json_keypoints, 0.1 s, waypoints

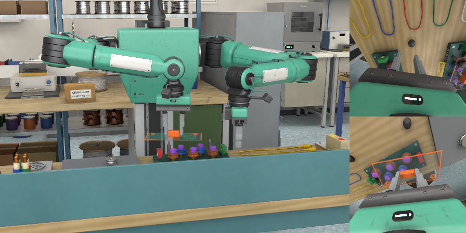R 524 0 109, 0 0 -100, -22 -98 0, 39. L 610 194 86, 1 0 -100, 97 -25 1, 35. Base. Camera 1965 -222 500, -96 15 -23, 15 99 0
{"right": {"points": [523.8, -0.4, 229.0, 530.4, 29.0, 109.2, 517.5, -28.7, 108.9]}, "left": {"points": [608.9, 194.4, 205.8, 636.7, 187.5, 86.1, 583.9, 201.4, 85.5]}, "base": [0.0, 0.0, 0.000]}

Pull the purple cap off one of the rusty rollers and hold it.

{"right": {"points": [524.1, -30.4, 229.9, 531.7, -6.6, 110.0, 516.5, -53.5, 109.9]}, "left": {"points": [590.0, 177.1, 220.1, 616.3, 167.0, 100.3, 565.2, 186.3, 99.9]}, "base": [-0.1, 0.0, 0.000]}
